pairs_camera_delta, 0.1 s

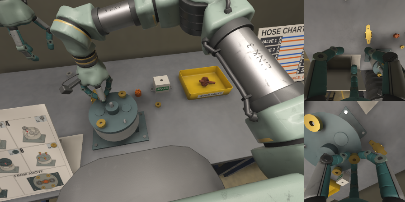R -177 -18 525, 0 61 79, -45 -71 54, 21, tips 0 -19 145, 17 9 145, -16 8 145. L -372 -167 483, 0 61 79, 76 -52 40, 59, tips 0 37 147, 33 -19 147, -32 -19 147. Camera 570, 0 -61 -79

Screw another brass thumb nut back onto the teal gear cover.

R: position x=+0 y=+1 z=+2 rotation rx=-0.1 ry=+18.4 rz=+23.7 grip=-15 thumb thumb_x=+0 thumb_y=+14 thumb_z=-7 index index_x=-16 index_y=-10 index_z=-9 middle middle_x=+15 middle_y=-9 middle_z=-8 | L: position x=+0 y=+0 z=+0 rotation rx=+0.0 ry=-0.1 rz=+0.0 grip=-1 index index_x=+0 index_y=+0 index_z=+0 middle middle_x=+0 middle_y=+0 middle_z=+0
